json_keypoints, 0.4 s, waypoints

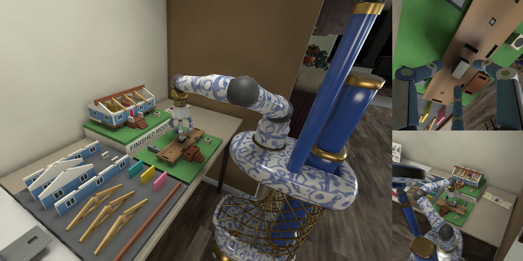R 457 181 88, -6 0 -100, -100 -2 6, 62, tips 0 -38 146, 34 20 147, -34 20 147. Base. Camera 52 821 558, 39 -77 -51, -87 -48 7
{"arm": {"points": [464.4, 181.5, 207.6, 497.4, 182.2, 85.3, 416.0, 180.7, 90.5], "thumb": [0.0, -38.4, 146.4], "index": [33.7, 19.6, 147.1], "middle": [-33.6, 19.8, 146.9]}, "base": [0.0, 0.0, 0.000]}

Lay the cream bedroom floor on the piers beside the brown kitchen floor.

{"arm": {"points": [464.2, 181.6, 270.1, 497.0, 182.2, 147.8, 416.0, 180.7, 153.0], "thumb": [0.0, -38.0, 147.0], "index": [33.8, 19.8, 147.0], "middle": [-33.8, 19.5, 146.8]}, "base": [-0.1, 0.0, 0.000]}
